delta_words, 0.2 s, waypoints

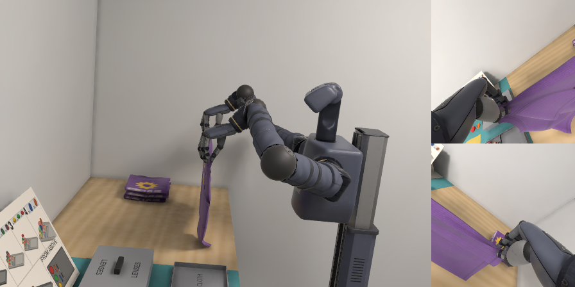R 7 387 1994, -17 99 0, -99 -17 -2, 0, tips 15 38 125, 21 53 126, 3 51 126, -12 47 122, -28 49 109. L 12 388 1567, -16 99 0, 99 16 1, 0, tips 15 -37 125, 22 -52 126, 5 -52 126, -13 -47 122, -28 -49 109. Base. Camera 1536, 2 21 98, 100 -9 0

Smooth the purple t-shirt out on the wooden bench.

R left 21 down 12t504535483i498478490m501490495r500500500l501501500 L left 21 down 11 tipaway 0 close 1t504464482i497521490m500511494r500501500l500500500 B500500500
